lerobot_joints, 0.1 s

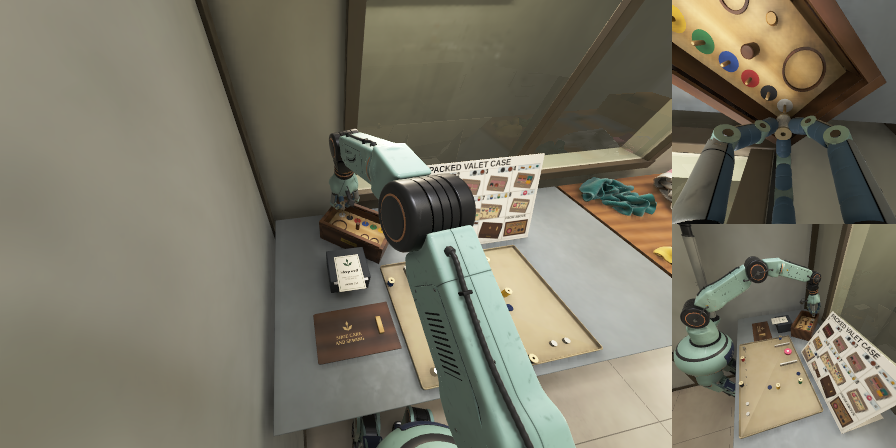R joints -21 49 52 -6 62 -55, 642 245 110, 16 2 -99, 20 98 5, 14, tips 0 -16 146, 13 7 146, -13 7 146. Torso joints 268. Base. Camera 51 217 665, 66 6 -75, 9 -100 0
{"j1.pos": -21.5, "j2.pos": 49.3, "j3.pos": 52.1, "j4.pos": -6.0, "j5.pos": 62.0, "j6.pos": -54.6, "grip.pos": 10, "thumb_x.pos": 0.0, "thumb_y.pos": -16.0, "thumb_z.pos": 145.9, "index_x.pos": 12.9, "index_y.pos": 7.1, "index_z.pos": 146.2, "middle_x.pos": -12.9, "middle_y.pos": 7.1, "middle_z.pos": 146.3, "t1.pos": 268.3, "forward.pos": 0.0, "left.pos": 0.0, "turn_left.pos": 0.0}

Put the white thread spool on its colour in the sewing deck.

{"j1.pos": -21.3, "j2.pos": 50.5, "j3.pos": 50.3, "j4.pos": -5.4, "j5.pos": 63.5, "j6.pos": -55.5, "grip.pos": 0, "thumb_x.pos": 0.0, "thumb_y.pos": -8.3, "thumb_z.pos": 142.6, "index_x.pos": 2.6, "index_y.pos": 1.7, "index_z.pos": 140.5, "middle_x.pos": -3.6, "middle_y.pos": 1.3, "middle_z.pos": 141.7, "t1.pos": 268.3, "forward.pos": 0.0, "left.pos": 0.0, "turn_left.pos": 0.0}
